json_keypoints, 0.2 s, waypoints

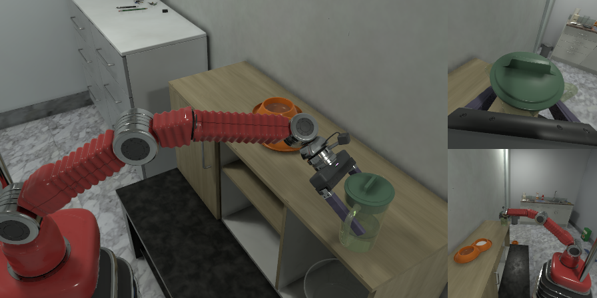R 894 -230 104, 50 -63 -59, -78 -63 1, 107. Camera 412 -854 865, 15 78 -61, 98 -20 -1
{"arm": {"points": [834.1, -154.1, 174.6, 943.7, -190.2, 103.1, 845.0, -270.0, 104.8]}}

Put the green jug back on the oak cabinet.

{"arm": {"points": [834.0, -153.4, 172.9, 951.6, -183.0, 101.0, 836.6, -276.0, 103.4]}}
